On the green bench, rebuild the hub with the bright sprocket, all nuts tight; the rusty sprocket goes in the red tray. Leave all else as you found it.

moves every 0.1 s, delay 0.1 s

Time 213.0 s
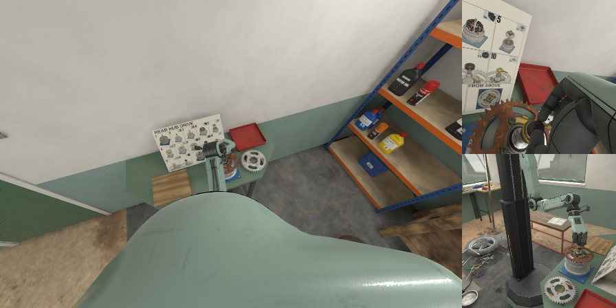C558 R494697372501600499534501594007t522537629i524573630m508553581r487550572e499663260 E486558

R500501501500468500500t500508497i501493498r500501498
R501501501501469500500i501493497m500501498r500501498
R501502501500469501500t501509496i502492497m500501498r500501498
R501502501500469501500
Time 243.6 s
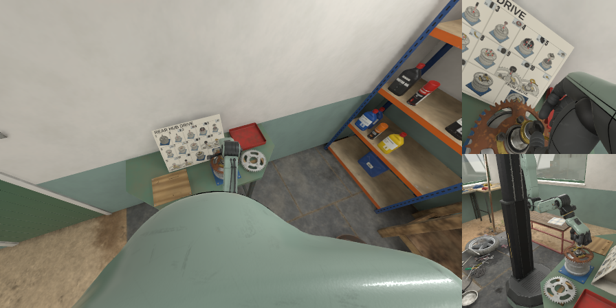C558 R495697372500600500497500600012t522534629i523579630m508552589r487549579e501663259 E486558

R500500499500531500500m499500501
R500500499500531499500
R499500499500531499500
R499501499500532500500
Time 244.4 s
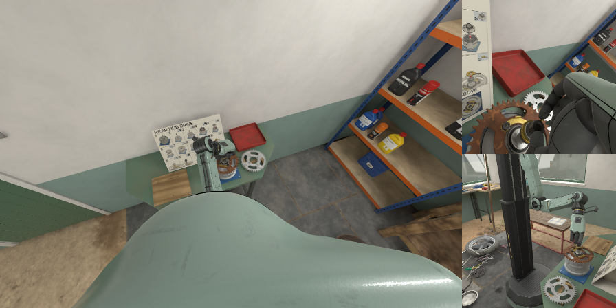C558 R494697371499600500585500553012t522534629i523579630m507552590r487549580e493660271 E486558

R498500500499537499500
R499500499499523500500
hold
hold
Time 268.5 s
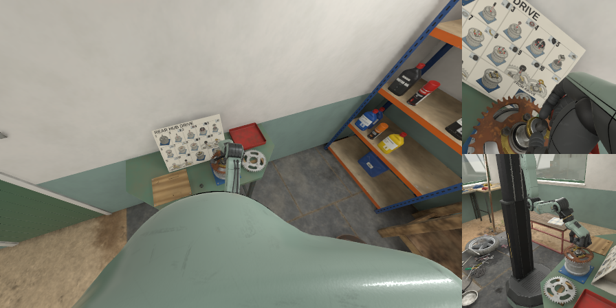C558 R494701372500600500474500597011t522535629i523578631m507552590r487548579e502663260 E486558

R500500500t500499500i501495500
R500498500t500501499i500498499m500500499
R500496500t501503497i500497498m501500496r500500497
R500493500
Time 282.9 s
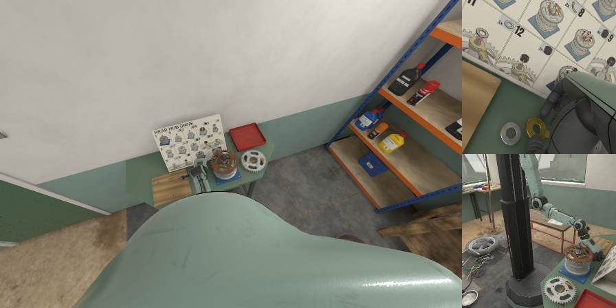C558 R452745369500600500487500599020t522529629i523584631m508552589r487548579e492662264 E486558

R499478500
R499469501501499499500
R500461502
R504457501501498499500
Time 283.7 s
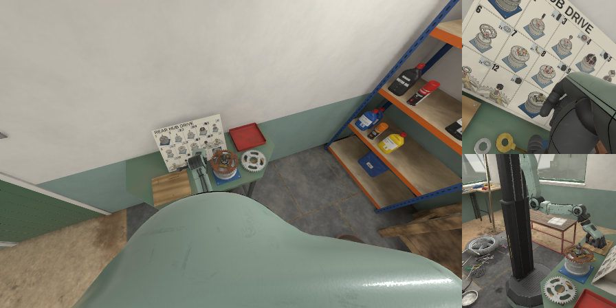C558 R458714370500600503484497599020t522529629i523584631m508552589r487548579e496663258 E486558

R540466501
R543468501500499501500
R544471501501499500500
R543474502501499500500
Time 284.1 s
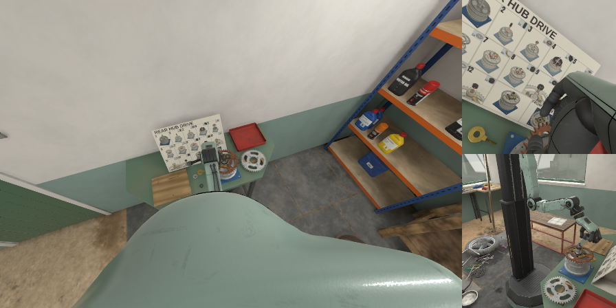C558 R476699370498600504482495598020t522529629i523584631m508552589r487548579e499663256 E486558

R539479502
R536484503
R532491504501500500500
R527498505
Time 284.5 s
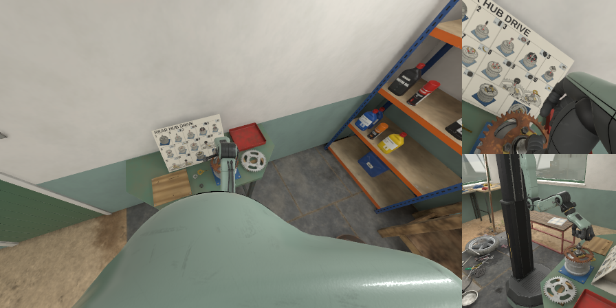C558 R492691371498600505482494598020t522529629i523584631m508552589r487548579e501663258 E486558

R522507506501500499500
R517515508
R513523508
R509527508501500500500
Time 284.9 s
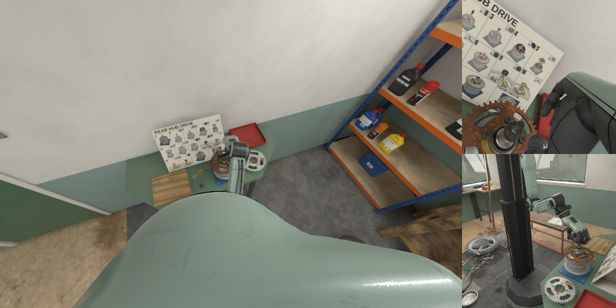C558 R502695374498600507481493598020t522529629i523584631m508553589r487548579e503663260 E486558

R505526507
R502521504
R501515502
R500510500
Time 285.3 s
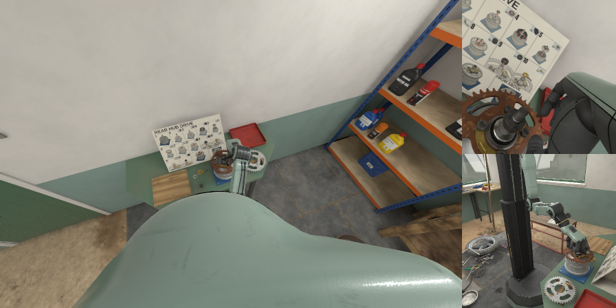C558 R504705377498600507481493598020t522529629i523584631m508553589r487548579e503663260 E486558

R500505500
R500502500
hold
hold
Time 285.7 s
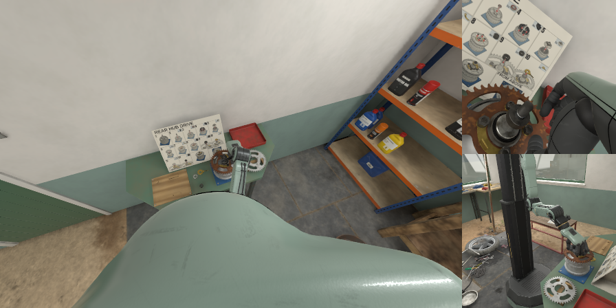C558 R504708377498600507481492598020t522529629i523584631m508553589r487548579e503663259 E486558

Rt500504500i500496500
Rt500507500i501493500
Rt500510500
Ri501495500
Rt500499500i500495500
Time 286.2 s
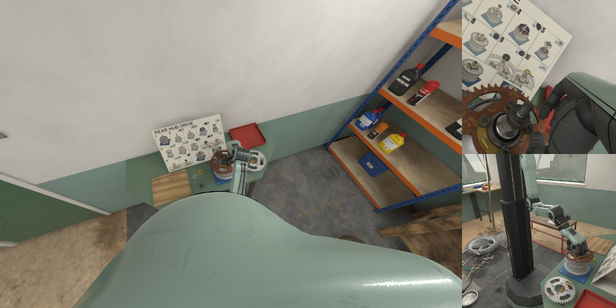C558 R504708377498600508481492598009t522537629i524578631m508553589r487548579e503663259 E486558

Rt500498500
Rt500500499
Rt500501500
Rt500501499i500498499
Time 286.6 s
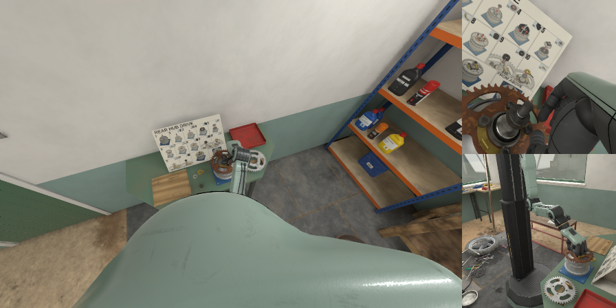C558 R504707377498600508481492598006t522538629i524573631m508552589r487548579e503663259 E486558

Ri500500499
R499502500500503500500t500502500
R497505500500506500500i500501500
R497508499500507499500
R498508499501506499500
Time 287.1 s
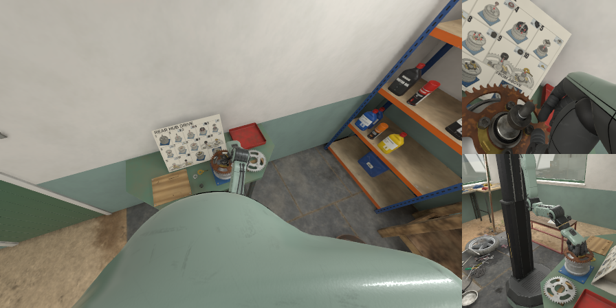C558 R503709377499600507487492599005t522539629i524573630m508553589r487548579e502663258 E486558

R498507500501504500500
R499506500
R500504500
hold
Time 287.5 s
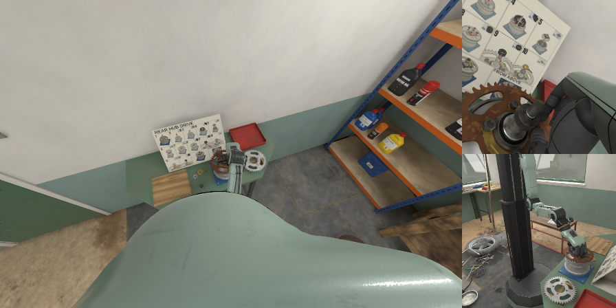C558 R502712377499600508492492599004t523539629i524573630m508553589r487548579e502663257 E486558

hold
Rt500501500i500499501
Rt500504500i501496501
Rt500504500i501495500
Rt500504500i501495500
Rt500499499i500499499
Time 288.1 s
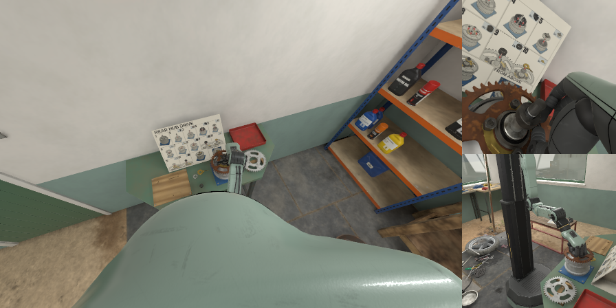C558 R502712377499600508492492599000t523542629i525570632m508553589r487548579e502663257 E486558

Rt501505496i501494496m500500498r500500499
Rt501511494i502488493m500500496r500500496
Rt502515492i503485491
Rm500500496r500500496
R500500500500499500500t501516492i501484491m500500496r500500497
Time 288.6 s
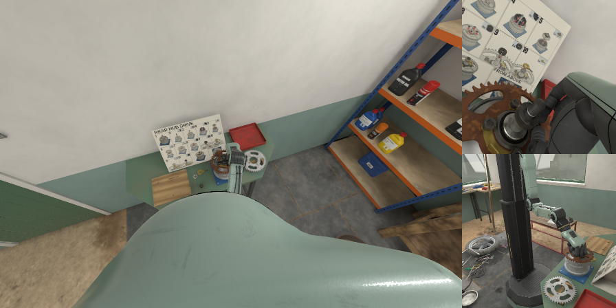C558 R503712377499600508492492599000t523542628i528569631m508553585r487549576e502663257 E486558

Rm500500496r500500497
R500500500500498500500t501512494i496488493m500500496r500501497
R499500500500497500500t501508496i495492495m500500496r500501497
R500500501500493500500m500500496r500501497
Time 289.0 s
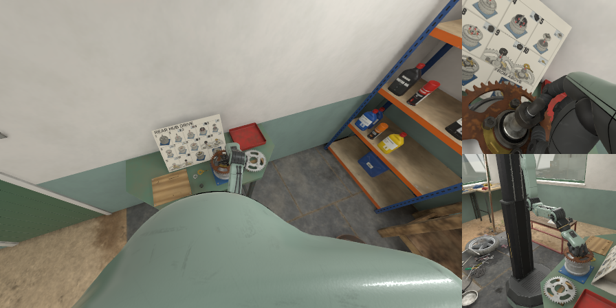C558 R502712377499600508489492599000t522543629i527569632m508553580r487549572e502663257 E486558

R501500501500487500500t503510495i501490494r500501497
R501500501500480500500t503512494i502488493m500501498
R501500502500474500500t502514493i502487492r500501498
R500500502500472500500t502515493i502486491m500501499r500502499
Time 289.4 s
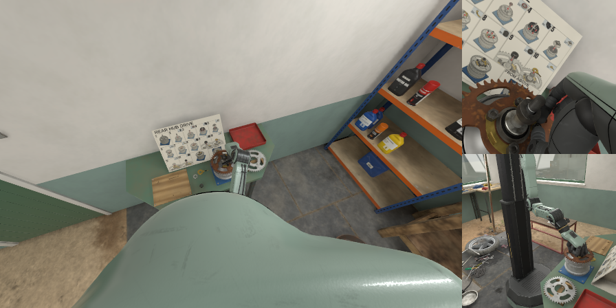C558 R502712377498600508466492594000t523542628i525569632m508553576r487550568e504662263 E486558

R500500502500476500500t502517492i503484490
R501500501500487501500
R501500501
hold
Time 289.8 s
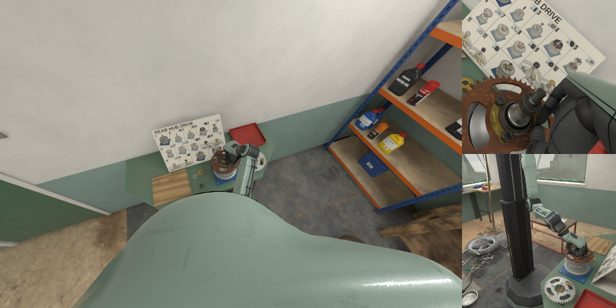C558 R502712377495600507442492581001t523542629i524569632m508554576r487552567e507661268 E486558

R501500501500500500500
Rt501510495i502490494
R501499501t500502499i500498499
R501498501t500499500i500501500
R501497501
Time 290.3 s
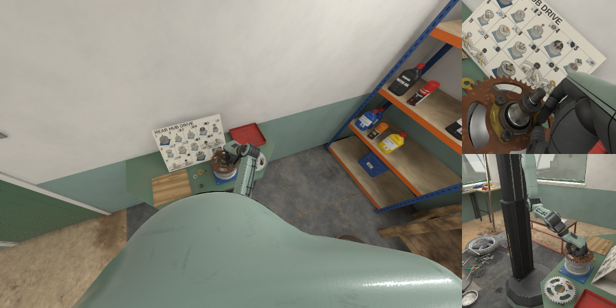C558 R502712377495600507442492581001t523542629i524569632m508554576r487552567e507661268 E486558

R500497500500501500500t500498500i500502500
Rt500497500i500504500m500499504r500498503
R499501500t499498500m500499507r500497507
R500503500500501500500i500502499m500500507r500497508
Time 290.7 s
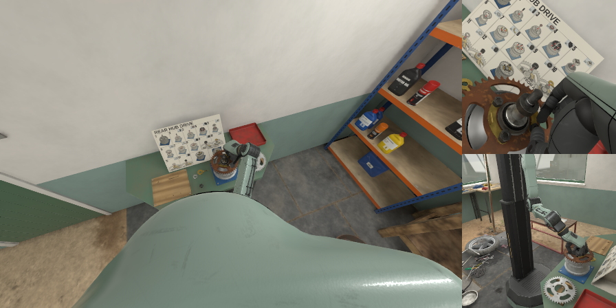C558 R502711378495600507442492581004t523540629i524573632m508553578r487551569e507661268 E486558

R500504500m500500507r500499507
Rm500500506r500499505
Rm500499505
Rr500500502
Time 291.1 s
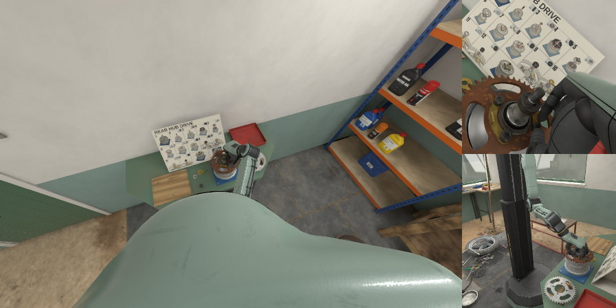C558 R502712378495600507443492582005t522539629i524574631m508553587r487548578e506661268 E486558

hold
hold
R500498500
R500497500500501500500
R500497500500505500500
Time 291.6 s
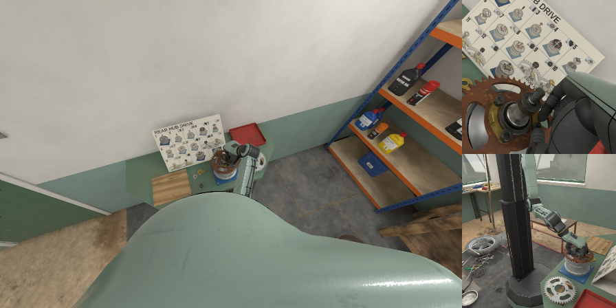C558 R502712378495600507443492582005t522539629i524574631m508552589r487549579e506661268 E486558

R500498499500508500500
R500499499500509500500
R501501500500510500500
R500503500500511500500
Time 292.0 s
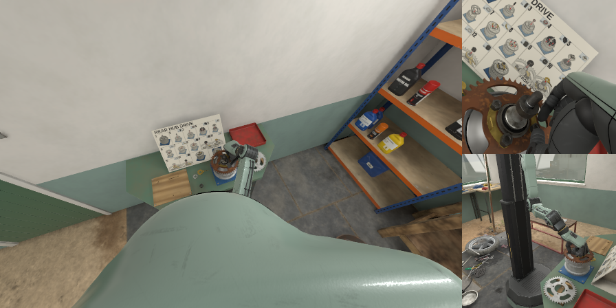C558 R502711377496600507453492588005t522539629i524574631m508552589r487549579e505662265 E486558

R500504499500509500500
hold
R500500500
hold
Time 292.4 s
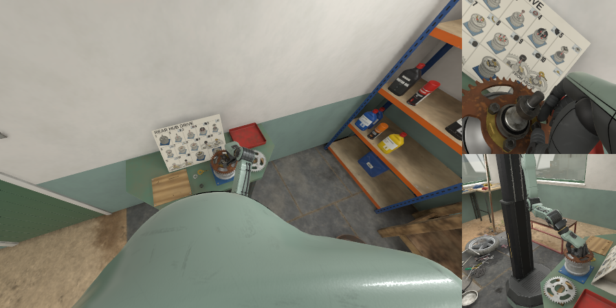C558 R503712377497600508463492592005t522539629i524574631m508552589r487549579e504662262 E486558

hold
Rt500503500i500497500
Rt500505500i500495500
Ri500495500
Rt500504500i501495500
Rt500500499i500498499
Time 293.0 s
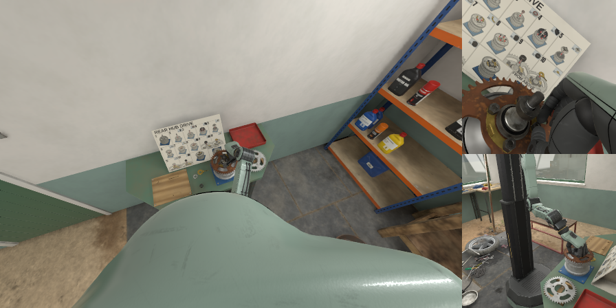C558 R503712377497600508463492592000t522543630i524570632m508552589r487549579e504662262 E486558

Rt501506496i502492495m500500498r500500498
Rt502512493i503487492m500500496r500500496
Rt502515492i503485491
Rt501516492i502484491m500500496r500500497
Rm500500496r500500497
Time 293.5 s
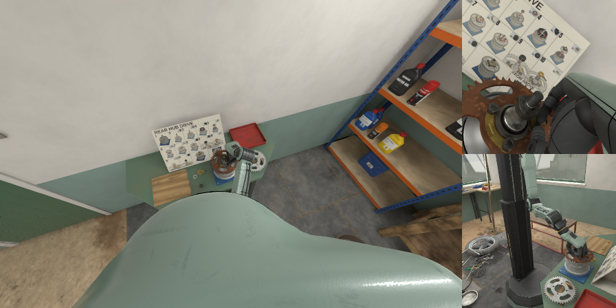C558 R503712377497600508463492592000t523543629i526570631m508552585r487549575e504662262 E486558

R499501500500499500500t501516491m500500496r500500497
R499501500500498500500i500484490m500500496r500501497
R499500500500496500500m500500496r500501497
R500500501500491499500
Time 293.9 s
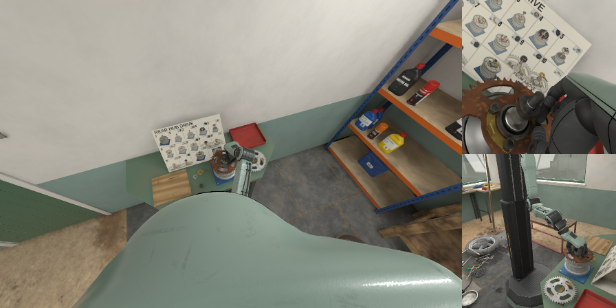C558 R502712377497600507459492591000t522542629i524570632m508552579r487550571e505662263 E486558

R501500501500484500500t503516491m500501497r500501497
R501501502500475500500
R500501502500468500500
R500501502500464500500m500501499r500501498
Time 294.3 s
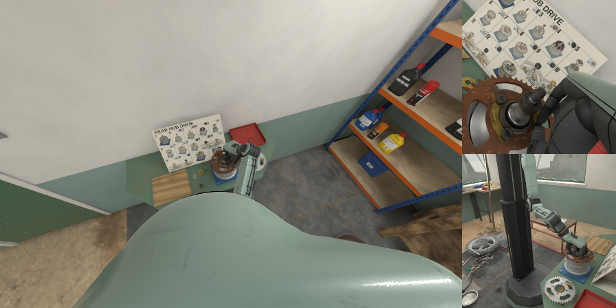C558 R502712378495600506430492571000t523542629i524569632m508553576r487551569e508659273 E486558

R499501502499460500500
R499500502499462500500
R499500501500477501500
hold
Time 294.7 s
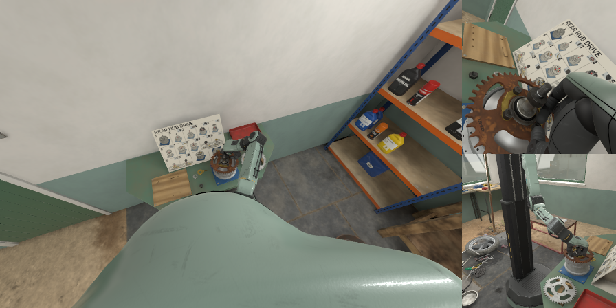C558 R501712377492600503405492530000t523542629i524569632m508554576r487551567e513652289 E486558

R500500500500499500500
hold
Rt501512494i502488493
R500499500t500504498i500496498
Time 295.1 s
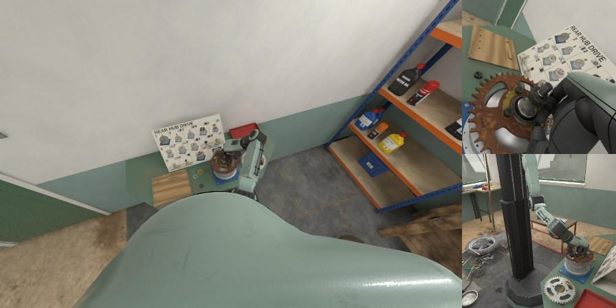C558 R502712378492600503405492529000t523542629i524569632m508554576r487551567e514652290 E486558

R500498501500504500500t500499500i500501500
R501497500500519500500
R501497499500534500500t500499500i500502500
R500499497500538500500t500497500i500504500m500499504r500499504
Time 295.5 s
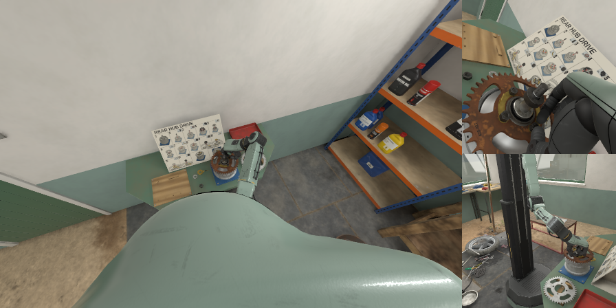C558 R502711378493600504416492554002t523541629i524570632m508554576r487551567e511656280 E486558

R500499498501536500500i500504499m500499507r500498506
R500500499501535500500i500502499m500500507r500499506
R501502499500532500500m500500507r500499507
R501503499500528499500m500500506r500499506
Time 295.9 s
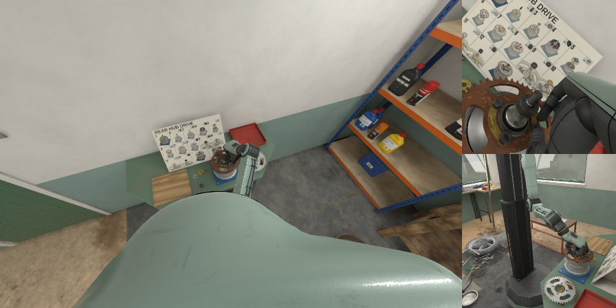C558 R502711377496600506454492589006t523539629i524574631m508553584r487550574e505662265 E486558

R500502499501527499500m500499505r500499505
R499502499501527499500
R500502499501521499500m500500502
R500501500501510500500
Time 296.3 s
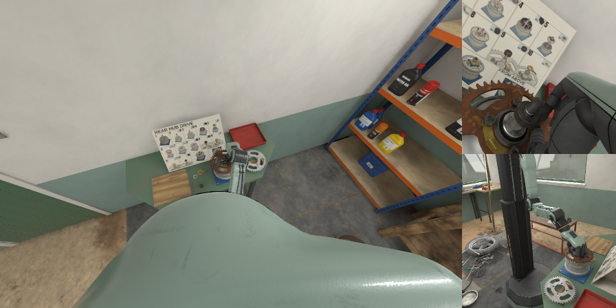C558 R503712377499600508490492599005t523539629i524574631m508552589r487549579e502663258 E486558

hold
hold
hold
hold
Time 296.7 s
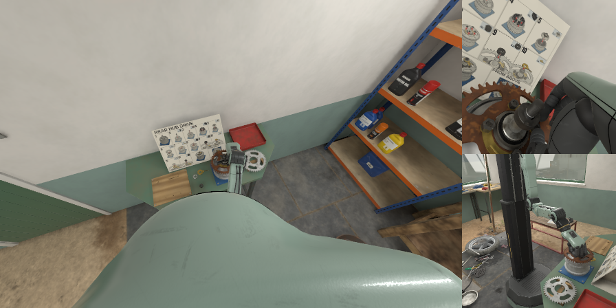C558 R503712377499600508492491599006t523539629i524574631m508553590r487549579e502663257 E486558

hold
R499501499
hold
hold
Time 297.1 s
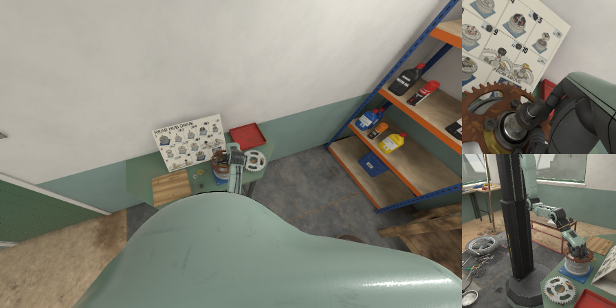C558 R502712377499600508492491599006t523539629i524574631m508553590r487549579e502663257 E486558

hold
Rt499503500i500497500
R500500500500499500500t499505500i500495500
R500500500500498500500i500495500
R500500500499497500500t500504500i500495500
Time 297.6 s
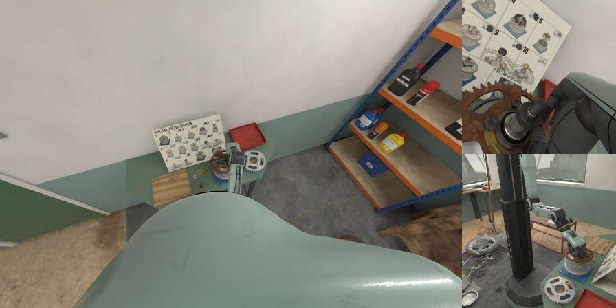C558 R502712377499600509491491599000t522542629i524570631m508553590r487549579e502663257 E486558

R500500500500493500500t500500499i500498499
R500500500500487500500t501503497i501495497m500500498r500500498
R500500501500480500500t501506496i502492495m500499496r500500496
R500500501500475500500t501508496i502491495
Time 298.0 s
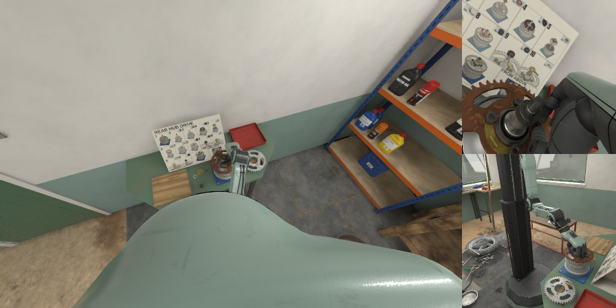C558 R502712377498600508472492596000t522542628i524570631m508553588r487549577e503663260 E486558

R500500501500472500500t501509496i502491495m500500496r500500497
R499500501500469500500m500500496r500500497
R499500501500467500500m500500496r500500497
R499501501499465500500m500500496r500501497
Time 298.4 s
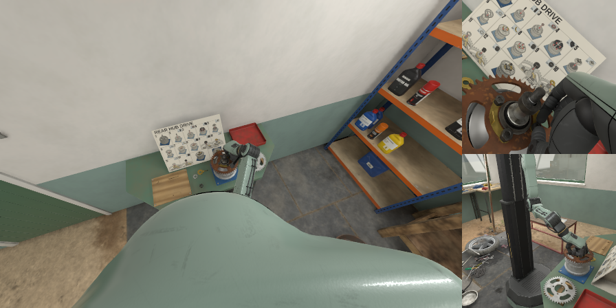C558 R502712378495600506432492573000t522542629i525569631m508552582r487549573e508660272 E486558

R499501501499462500500m500500496r500501497
R498500501500461500500
R499500500500474500500m500501497r500501497
hold
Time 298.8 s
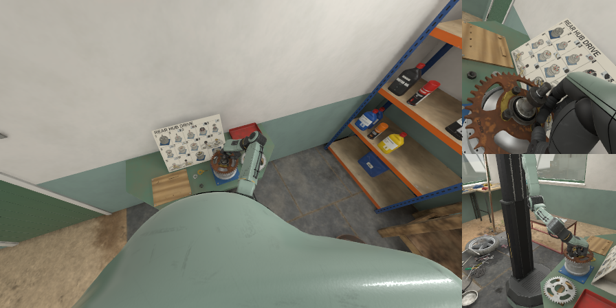C558 R501712377492600503405492530000t522542628i525570631m508552578r487550570e513652289 E486558

R499500499500499500500
Rm500501498r500501499
Rt501507497i501492496m500501499
R500499500t500503499i500497499
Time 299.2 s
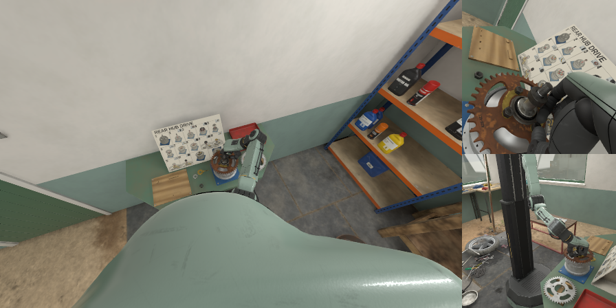C558 R501712378492600503404492528000t522542629i525569631m508554576r487551568e514652290 E486558

R500498500500502500500t500499500i500501500m500499501r500499501
R500497499500516500500
R501497499500533500500t500499500i500502500
R501498498500538499500t500498500i499503500m500500502r500499502
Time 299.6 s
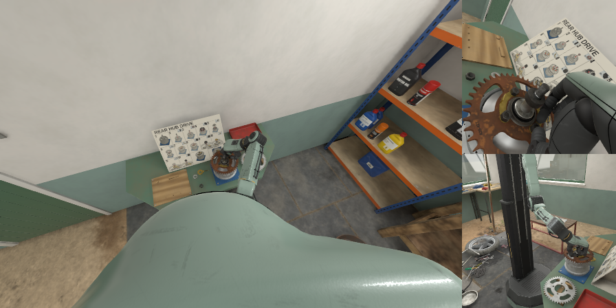C558 R502711377493600503414492551001t522541629i525571631m508553577r487550569e511656281 E486558

R501499498501537499500t500498500i499503500m500499507r500499506
R500500499501536500500m500499508r500499507
R500501500501533500500m500500507r500499507
R501502500501530499500m500500506r500499505
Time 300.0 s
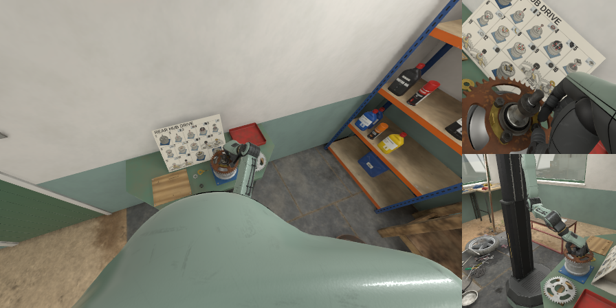C558 R502711377496600506452493587004t522540629i524573631m508552585r487549576e505661266 E486558

R501502499501528499500
R500501499501527500500
R500501499501523500500m499501501r500500501
R500501500501512499500
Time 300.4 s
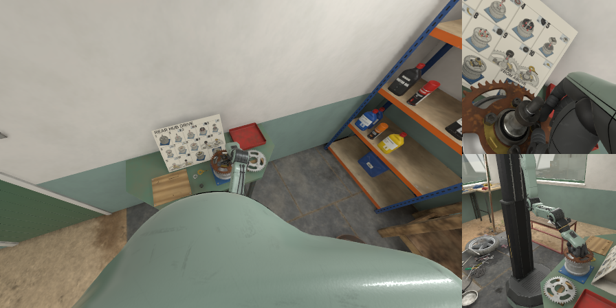C558 R503712377499600508490492599005t522539629i524574631m508552589r487548579e502663258 E486558

hold
Ri500500499
R500500500500500500500
hold
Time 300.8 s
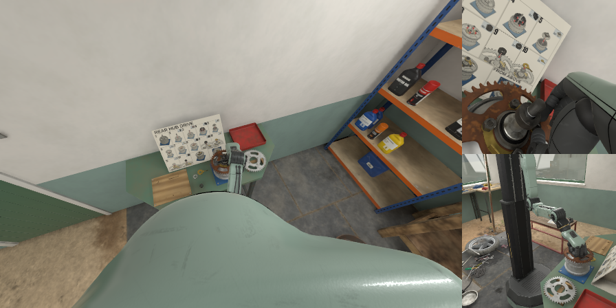C558 R502712377500600508492492599005t522539629i524574630m508553589r487548580e502663257 E486558

Rt500502500i500497500
Rt500505500i500495500
R500500500500499500500
R500500500500498500500t500504500i500495500
R500500500500496500500t500499499i500499499
